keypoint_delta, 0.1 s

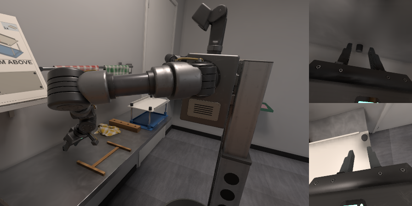R 28 254 1318, -38 91 17, 40 0 91, 34. L -394 451 680, -56 79 25, -40 0 -92, 44. Base. Camera 487, 2 28 96, 100 -7 0

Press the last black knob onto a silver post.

R500500500 L499501501500499500500499499 B500500500
